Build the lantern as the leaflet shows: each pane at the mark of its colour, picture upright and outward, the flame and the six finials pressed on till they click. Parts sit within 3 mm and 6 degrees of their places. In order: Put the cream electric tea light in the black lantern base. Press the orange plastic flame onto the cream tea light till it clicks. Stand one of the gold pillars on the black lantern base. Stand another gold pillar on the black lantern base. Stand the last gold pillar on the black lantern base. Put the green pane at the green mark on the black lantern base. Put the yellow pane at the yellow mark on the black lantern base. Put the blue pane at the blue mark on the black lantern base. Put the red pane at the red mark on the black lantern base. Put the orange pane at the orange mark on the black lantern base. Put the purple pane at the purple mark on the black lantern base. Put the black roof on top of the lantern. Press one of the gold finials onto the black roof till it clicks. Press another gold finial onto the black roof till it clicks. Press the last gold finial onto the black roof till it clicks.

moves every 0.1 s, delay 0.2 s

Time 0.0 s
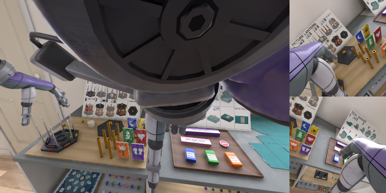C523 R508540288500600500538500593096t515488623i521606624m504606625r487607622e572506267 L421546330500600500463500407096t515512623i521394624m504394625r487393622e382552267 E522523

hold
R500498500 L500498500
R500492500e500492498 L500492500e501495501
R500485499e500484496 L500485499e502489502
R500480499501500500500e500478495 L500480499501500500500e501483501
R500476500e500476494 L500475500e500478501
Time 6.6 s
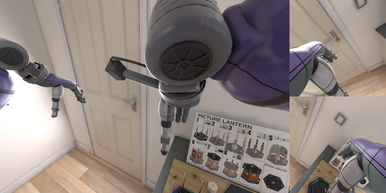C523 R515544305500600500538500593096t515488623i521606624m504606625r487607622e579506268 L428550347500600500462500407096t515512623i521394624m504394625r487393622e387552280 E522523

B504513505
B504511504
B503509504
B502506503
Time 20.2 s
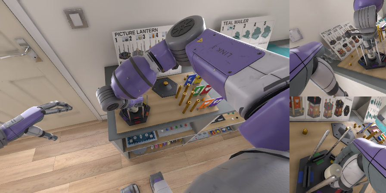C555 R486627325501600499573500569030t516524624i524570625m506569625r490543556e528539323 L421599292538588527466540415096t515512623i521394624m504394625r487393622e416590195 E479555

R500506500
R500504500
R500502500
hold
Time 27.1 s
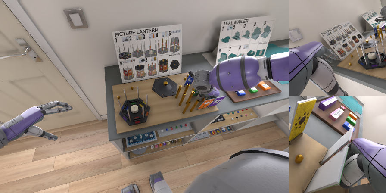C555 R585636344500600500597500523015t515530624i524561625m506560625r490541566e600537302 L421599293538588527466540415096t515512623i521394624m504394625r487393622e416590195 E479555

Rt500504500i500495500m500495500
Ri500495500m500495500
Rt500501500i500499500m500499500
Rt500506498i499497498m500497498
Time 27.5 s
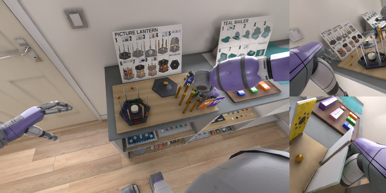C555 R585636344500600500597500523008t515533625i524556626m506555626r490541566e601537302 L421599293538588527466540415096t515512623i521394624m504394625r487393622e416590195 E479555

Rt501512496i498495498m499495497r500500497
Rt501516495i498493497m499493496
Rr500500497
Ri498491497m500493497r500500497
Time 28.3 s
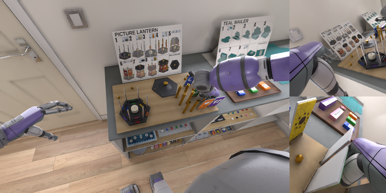C555 R585636344500600500597500523005t515535624i524556626m506554625r490541560e600537302 L421599293538588527466540415096t515512623i521394624m504394625r487393622e416590195 E479555

R500483500r500501497
R500469500
R500458500
R500450500r500501499
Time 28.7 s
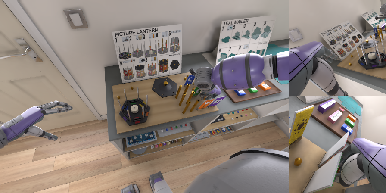C555 R585631344500600500597500523005t515535624i524556626m506554625r490542557e602536300 L421599292538588527466540415096t515512623i521394624m504394625r487393622e416590195 E479555

R499450500
R493454499
R484463497500501500500
R469475495500502499500
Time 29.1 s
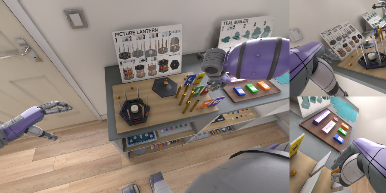C555 R584609344500600500597500523005t515535624i524556626m506554625r490543556e609530293 L421599293538588527466541415096t515512623i521394624m504394625r487393622e416590195 E479555

R456489493500503499500e479496528
R449495492500504499500e471497535
R447497491500504499500e466499536
R447499490500504499500e462502535
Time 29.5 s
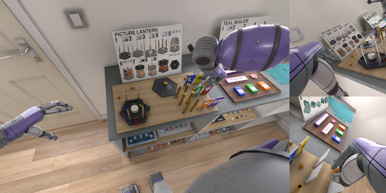C555 R566600341501600501598499519005t515535624i524556626m506554625r490543556e602527301 L421599292538588527466540415096t515512623i521394624m504394625r487393622e416590195 E479555

R447498490500504500500e457498533
R446498490500504500500e451490532
R447498491500504500500e446483529
R447498490499504499500e442484525
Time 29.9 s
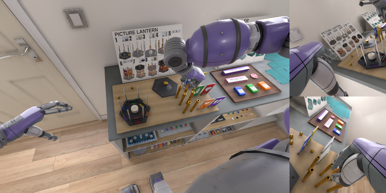C555 R546599337502600502599498514005t515535624i524556626m506554625r490543556e589527313 L421599292538588527466540415096t515512623i521394624m504394625r487393622e416590195 E479555

R447497490500505499500e442485519
R448498491500504500500e444490513
R447499490500504500500e443491508
R447497490500504500500e444494503
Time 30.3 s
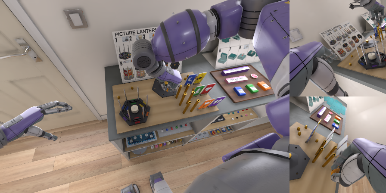C555 R520598332504600502600496506005t515535624i524556626m506554625r490543556e558519325 L422599292538588527466540415096t515512623i521394624m504394625r487393622e416590195 E479555

R448497491500504500500e450503500
R449501491500504500500e454513498
R453504491500503500500
R465513493500502500500
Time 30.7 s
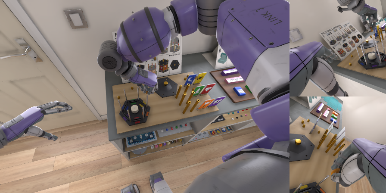C555 R497597327505600502600495500005t515535624i524556626m506553625r490543556e534521325 L422599292538588527466540415096t515512623i521394624m504394625r487393622e416590195 E479555

R478525496
R490535499
R497539500
R501534500
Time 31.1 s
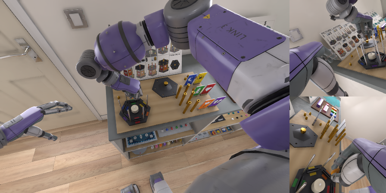C555 R486605325505600501600495498005t515535624i524556626m506553625r490543556e524526323 L422599292538588527466540415096t515512623i521394624m504394625r487393622e416590195 E479555

R501528500
R500521500
R500514500
R501508500
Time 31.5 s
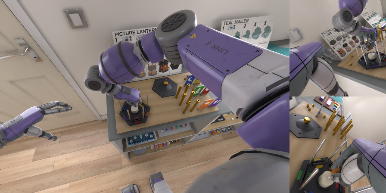C555 R486620325505600501600495498005t515535624i524556626m506553625r490543556e520537321 L422599292538588527466540415096t515512623i521394624m504394625r487393622e416590195 E479555

hold
hold
hold
R500502499501500500500
R500504499502500500500
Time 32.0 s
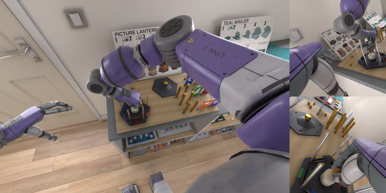C555 R486622325505600501600495498005t515535624i524556626m506553625r490543556e520538321 L422599292538588527466540415096t515512623i521394624m504394625r487393622e416590195 E479555

R500505499
R500504499
R500505500
R500506500
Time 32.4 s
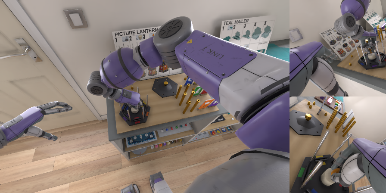C555 R486624325505600503600495498005t515535624i524556626m506553625r490543556e519539320 L422599292538588527466540415096t515512623i521394624m504394625r487393622e416590195 E479555

R500504500
R500503500
Rt500514495i498491496m500495497
hold
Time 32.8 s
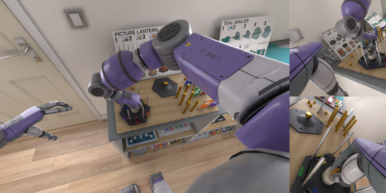C555 R486625325505600503600495498005t515535624i524556626m506553625r490543556e519540320 L422599292538588527466540415096t515512623i521394624m504394625r487393622e416590195 E479555

hold
R500500500
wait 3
Rt500508498i499494498m500497499
Rt500501500i500499500m500499500
R500501500t500499500i500501500m500501500
Rt500499500i500502500m500502500
Rt500498500i500502500m500502500
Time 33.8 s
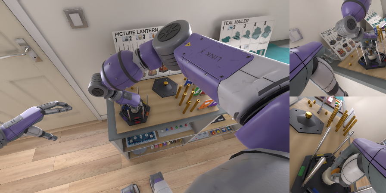C555 R486625325505600503600495498006t515534624i524557626m507554625r490543556e519540320 L422599292538588527466540415096t515512623i521394624m504394625r487393622e416590195 E479555

Rt500498500i500503500m500503500
Rt500494500i499507500m500510500r500499503
Rt500495500r500498506
Rt500498500r500498508
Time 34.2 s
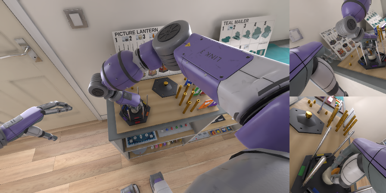C555 R486626325505600503600495498014t515531624i524561626m507559625r490543556e519540320 L422599292538588527466540415096t515512623i521394624m504394625r487393622e416590195 E479555

hold
Rr500500504
Rr500500502
R500499500
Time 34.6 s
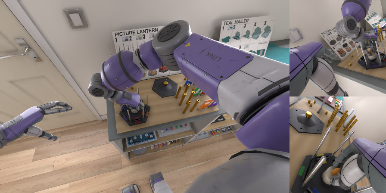C555 R486626325505600503600495498022t515528624i523565626m507565625r490540564e519540320 L422599292538588527466540415096t515512623i521394624m504394625r487393622e416590195 E479555

Rr500500501
R500496500
R500489500
R500478500
R501465500
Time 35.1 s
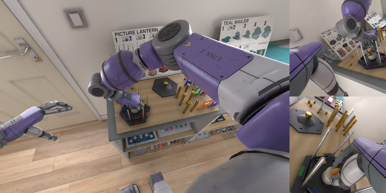C555 R486625325505600503600495498022t515529624i523565626m507565625r490541566e519540320 L422599292538588527466540415096t515512623i521394624m504394625r487393622e416590195 E479555

R501455500
R503451501500501499500
R511458502500503499500e515470505
R524473504499506500500e523471505
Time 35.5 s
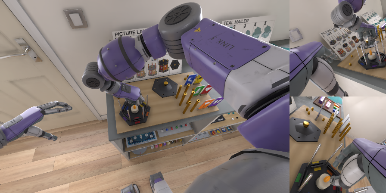C555 R486608325505600504600495498022t515529624i523565626m507565625r490541566e524528323 L422599292538588527466541415096t515512623i521394624m504394625r487393622e416590195 E479555

R536488507499509501500e533480506
R547499509499511501500e544491505
R553506509499512501500e550498504
R553507509499512501500
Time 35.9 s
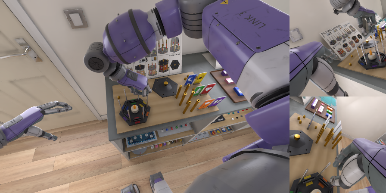C555 R499598327504600503599496487022t515529624i523565626m507565625r490541566e539519325 L422599292538588527466541415096t515512623i521394624m504394625r487393622e416590195 E479555

R553508509499513501500
R554506510499513501500
R553507509499512501500
R553507509500513501500
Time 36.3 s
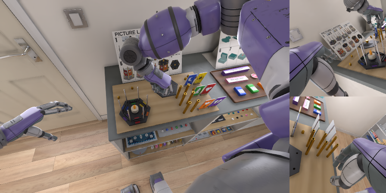C555 R522601331502600501595498468022t515529624i523565626m507565625r490541566e561519324 L422599292538588527466541415096t515512623i521394624m504394625r487393622e416590195 E479555

R550508509500512501500
R540510507500510500500
R527515504500507500500
R514525503
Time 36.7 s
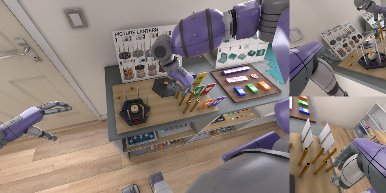C555 R544604335500600500587500452022t515529624i523565626m507565625r490541566e579521318 L422599292538588527466541415096t515512623i521394624m504394625r487393622e416590195 E479555

R505529501
R500523500
R500515500
hold
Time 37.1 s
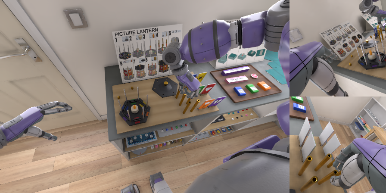C555 R550614336500600500585500448022t515529624i523565626m507565625r490541566e579527318 L422599292538588527466540415096t515512623i521394624m504394625r487393622e416590195 E479555

hold
R499500500
hold
R500500500
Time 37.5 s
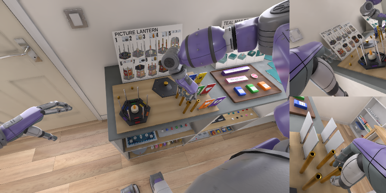C555 R550617336500600500585500448022t515529624i523565626m507565625r490541566e578527318 L422599292538588527466540415096t515512623i521394624m504394625r487393622e416590195 E479555

Rt500501500i501498499m500499500
Rt500504500i501494499m500496500
Rt500504500i500495500
Rt500504500m500496500
Rt500504500i500496500m500496500
Rt500504500i500495500m500496500
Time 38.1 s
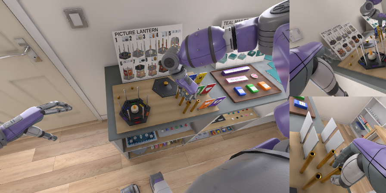C555 R550617336500600500585500448014t515532624i524560625m507562625r490541566e578527318 L422599292538588527466540415096t515512623i521394624m504394625r487393622e416590195 E479555

Rt500504500i500495500m500496500
Rt500499500i499500500m500496500
Ri500501500m500496501
Rm500495500
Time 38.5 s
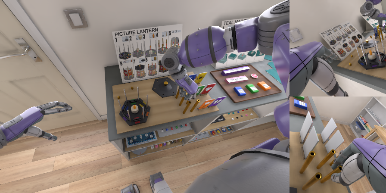C555 R550617336500600500585500448008t515535625i524557626m507558625r490541566e578527318 L422599292538588527466540415096t515512623i521394624m504394625r487393622e416590195 E479555

Rt501508498i500496499m500499499
Rt501512497i499493498m499498497r500500497
Rt501510497i499494498
Rt501510497i498493497m499497498r500500497
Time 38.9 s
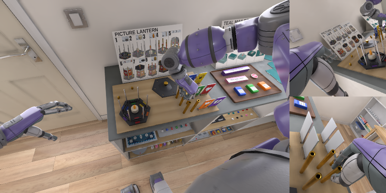C555 R550617336500600500585500448005t515535624i524557626m507554625r490541566e578527318 L422599292538588527466540415096t515512623i521394624m504394625r487393622e416590195 E479555

R500494500t502510497i498492497m500497499r500500497
R500485500
R500471500r500500497
R500458500r500501497
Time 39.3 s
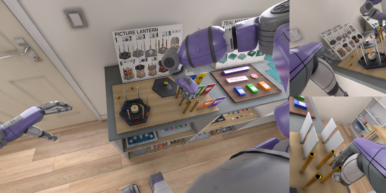C555 R550615336500600500585500448003t514537624i524557625m506553624r490541562e579526318 L422599292538588527466540415096t515512623i521394624m504394625r487393622e416590195 E479555

R495453499500501500500t503511496i498491497
R489454498499502500500t503513496i498490497m500497499r500501497e502479497
R476464496499505499500t503515495i498489496m500496498e487483505
R463474494499507499500r500501498e474488511
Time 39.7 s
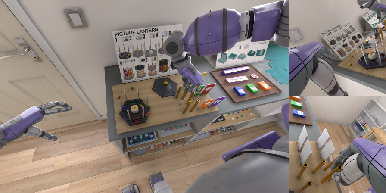C555 R548597336500600501585501447003t514537624i524557626m506553624r490542558e583518316 L422599292538588527466541415096t515512623i521394624m504394625r487393622e416590195 E479555

R454482492498509499500t503515495i497488496m500495498
R449484491499510499500i496488495r500501499
R447486491499510499500
R448486491499510499500
